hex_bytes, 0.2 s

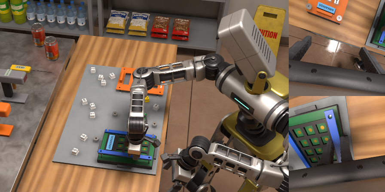R 11 1389 1063, 1 99 10, -13 10 -99, 15. L 117 1238 838, -43 90 1, 3 0 100, 110. Base. Camera 1472, 2 70 71, 100 -3 0

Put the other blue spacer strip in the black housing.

80080C867800800800FFD800800800800800800000800800800
